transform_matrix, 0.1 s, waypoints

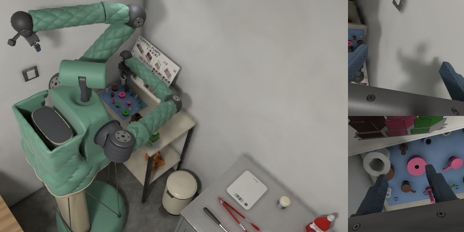R 606 381 146, 0 -1 -100, 0 -100 1, 58. L 8 366 748, 23 51 -83, -12 86 50, 110. Base. Camera -418 -879 1713, 52 38 -76, 72 -68 15
right matrix: 1.000 -0.004 -0.004 0.606 -0.004 -1.000 -0.010 0.381 -0.004 0.010 -1.000 0.146; gripper: 0.058
left matrix: -0.965 -0.120 0.232 0.008 0.016 0.860 0.510 0.366 -0.260 0.496 -0.828 0.748; gripper: 0.110
base: 0.000 0.000 0.000

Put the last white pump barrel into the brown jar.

right matrix: 1.000 -0.004 0.003 0.622 -0.004 -1.000 -0.001 0.424 0.003 0.001 -1.000 0.147
left matrix: -0.965 -0.120 0.232 0.008 0.016 0.859 0.511 0.365 -0.260 0.497 -0.828 0.748
